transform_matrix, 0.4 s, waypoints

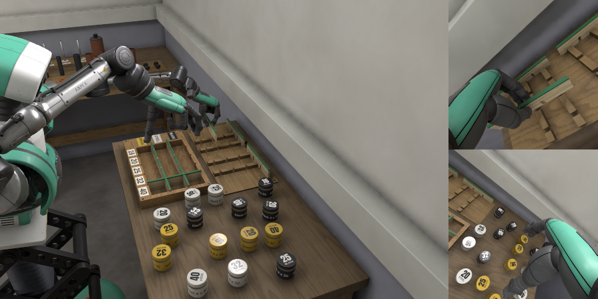R 429 -222 1189, 0 0 -100, 100 0 0, 96, tips 15 -12 123, 24 105 124, 6 106 125, -10 40 67, -22 39 60. L 663 220 949, 0 0 -100, -100 4 0, 1, tips 15 -37 124, 24 -54 126, 7 -54 126, -10 -40 59, -21 -39 54. Base. Camera 280 -1004 1642, 29 80 -54, 94 -34 -1
right matrix: -0.001 1.000 0.001 0.429 1.000 0.001 0.000 -0.222 0.000 0.001 -1.000 1.189; gripper: 0.096; thumb: 0.015 -0.012 0.123; index: 0.024 0.105 0.124; middle: 0.006 0.106 0.125; ring: -0.010 0.040 0.067; little: -0.022 0.039 0.060
left matrix: -0.042 -0.999 -0.002 0.663 -0.999 0.042 0.002 0.220 -0.002 0.002 -1.000 0.949; gripper: 0.001; thumb: 0.015 -0.037 0.124; index: 0.024 -0.054 0.126; middle: 0.007 -0.054 0.126; ring: -0.010 -0.040 0.059; little: -0.021 -0.039 0.054
base: 0.000 0.000 0.000

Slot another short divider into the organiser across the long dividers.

right index: 0.024 0.106 0.124; middle: 0.005 0.106 0.125; little: -0.021 0.039 0.060
left matrix: -0.494 -0.869 -0.009 0.602 -0.869 0.494 0.001 0.205 0.004 0.008 -1.000 0.954; gripper: 0.000; thumb: 0.016 -0.049 0.120; index: 0.022 -0.047 0.123; middle: 0.006 -0.047 0.122; ring: -0.010 -0.041 0.057; little: -0.021 -0.040 0.052
